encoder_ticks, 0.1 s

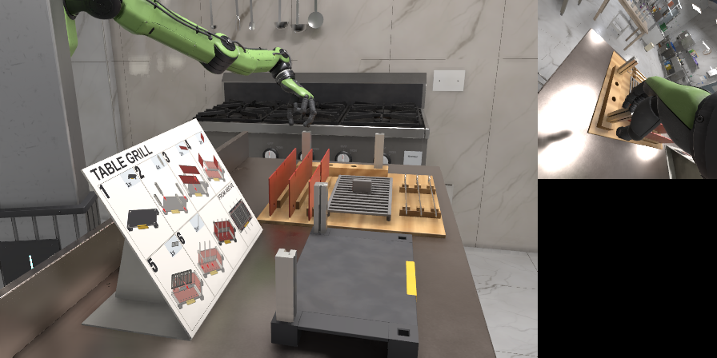R joints 36 51 38 -100 81, 339 -683 1036, -22 15 -96, -59 -81 1, 40, tips 15 19 125, 24 74 126, 7 74 125, -9 40 65. Torso joints 876. Base. Camera -1162 -450 1318, 95 -8 -30, -9 -100 -2
2461,2624,2476,913,2967,40,15,19,125,24,74,126,7,74,125,-9,40,65,876,0,0,2048

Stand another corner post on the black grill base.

2453,2631,2485,906,2933,40,15,19,125,24,74,126,7,74,125,-9,40,66,876,0,0,2048
